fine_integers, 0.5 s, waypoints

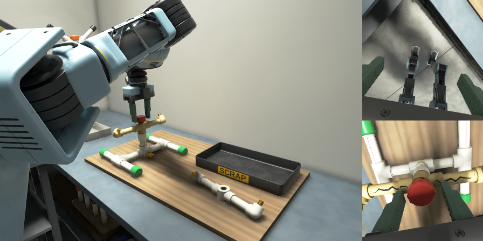R 555 -228 977, 0 0 -100, 85 -53 0, 55. L 352 99 1053, 0 0 -100, 0 -100 0, 110. Base. Camera -303 -540 1235, 94 17 -30, 17 -98 -4
55470,-22807,97711,27456,15256,34,5455,35195,9850,105315,-31409,8,3,11000,0,0,0

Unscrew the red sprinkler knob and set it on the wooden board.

55449,-22796,97303,27456,15256,34,35,35183,9861,105316,-31412,8,1,11000,-3,1,0
